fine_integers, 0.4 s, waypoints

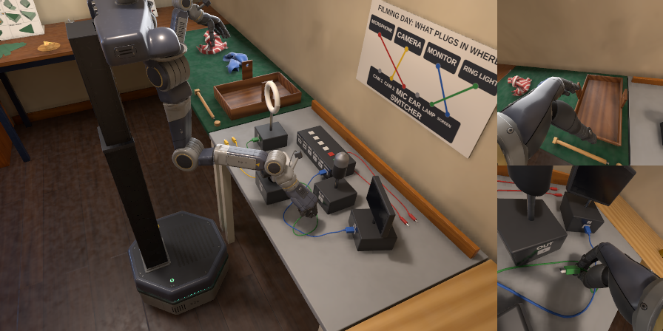R 427 -505 43, 11 7 -99, 49 -87 -1, 0, tips 13 52 120, 22 46 122, 7 57 126, -10 43 56, -22 42 51. L 441 331 361, 24 -34 -91, -82 -57 0, 96, tips 15 12 123, 21 -106 124, 4 -106 125, -13 -107 122, -28 -104 102. Base. Camera -92 -1187 1011, 30 68 -67, 91 -41 -1
42743,-50525,4313,-29927,-7884,-1923,0,1283,5189,11987,2230,4580,12234,662,5653,12617,-1045,4278,5614,-2191,4205,5072,44108,33056,36100,25596,-13382,5699,9600,1505,1199,12309,2111,-10567,12423,397,-10620,12530,-1254,-10690,12154,-2813,-10437,10222,0,0,0

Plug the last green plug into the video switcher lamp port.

42993,-50630,4633,-29930,-7833,-1953,17,1718,5982,11540,2176,4467,12094,521,4425,11923,-1058,4288,5629,-2111,4122,5128,44177,32977,36051,25597,-13381,5693,9600,1501,1195,12310,2112,-10562,12425,396,-10616,12531,-1257,-10691,12153,-2815,-10435,10223,-4,-5,1
